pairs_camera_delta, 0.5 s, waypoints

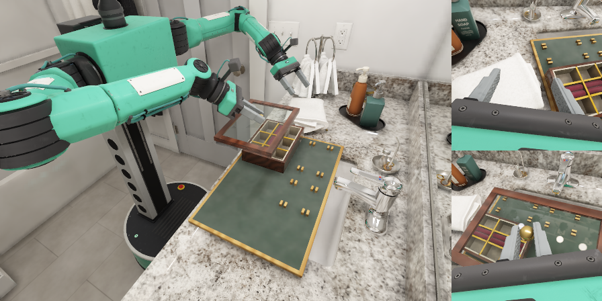R 94 -97 686, 84 42 33, -1 63 -77, 21. L 287 -245 950, 54 83 -10, -77 45 -46, 82. Base. Camera 599, -7 -77 -63

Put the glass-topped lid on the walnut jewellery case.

R: position x=+66 y=-68 z=+100 rotation rx=+0.0 ry=+0.2 rz=+0.1 grip=-20 | L: position x=+0 y=-1 z=+0 | base forward=+0 left=+0 turn_left=+0.0
